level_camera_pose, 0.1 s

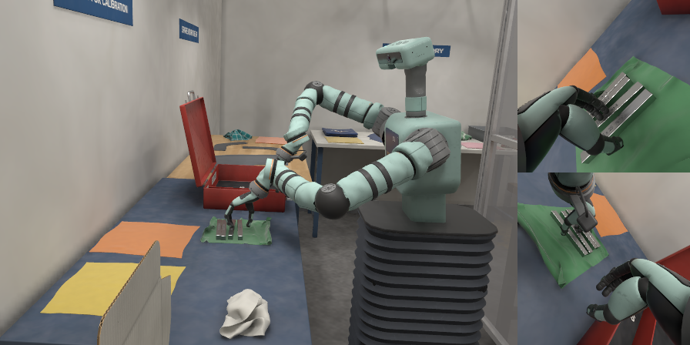R 61 429 1570, 8 100 1, -97 8 -21, 24, tips 13 21 104, 18 58 105, 3 58 105. L -41 500 1415, -1 100 0, 100 1 5, 39, tips 12 -14 104, 18 -67 106, 3 -65 105. Base. Camera 528, 1 23 97, 100 -4 0
R515607642508600501403508479024t500500500i500500500m500500500 L490625604499600500600501505039t500500500i500500500m500500500 B500500500

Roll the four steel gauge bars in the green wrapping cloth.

L491626604500600500600500505038i500503499
